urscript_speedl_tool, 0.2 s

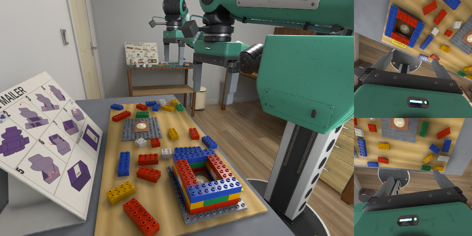R -14 102 823, 0 100 0, -52 0 85, 110. L 91 130 442, 0 100 0, -52 0 85, 110. Base. Camera 389, 1 42 91, 100 -3 0

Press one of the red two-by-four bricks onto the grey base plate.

speedl(in_tool([0.002, -0.006, -0.002, 0.00, 0.00, 0.00]), a=5) # right
rq_move(0) # right
speedl(in_tool([0.002, -0.005, 0.001, 0.00, 0.00, 0.00]), a=5) # left
rq_move(0) # left
set_base([0.028, 0.149, -0.06])
